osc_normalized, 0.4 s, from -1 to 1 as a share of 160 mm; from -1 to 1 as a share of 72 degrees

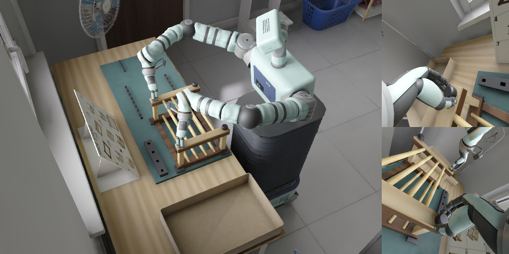R 598 -216 201, 0 0 -100, 26 96 0, 24, tips 13 20 105, 18 57 106, 3 56 105. L 600 93 202, 0 0 -100, -51 -86 0, 24, tips 13 -20 104, 18 -57 106, 3 -56 105. Base. Camera 1005 1002 1489, -29 -58 -76, -90 43 1

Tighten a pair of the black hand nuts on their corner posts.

[0.002, 0.001, -0.002, -0.007, 0.000, -0.506, 0.86, 0.008, 0.106, -0.034, -0.004, -0.072, -0.022, 0.006, -0.040, -0.010, -0.006, 0.003, 0.000, -0.004, -0.002, -0.498, 0.85, 0.008, -0.108, -0.032, -0.006, 0.071, -0.015, 0.001, 0.041, -0.011, 0.000, 0.000, 0.000]
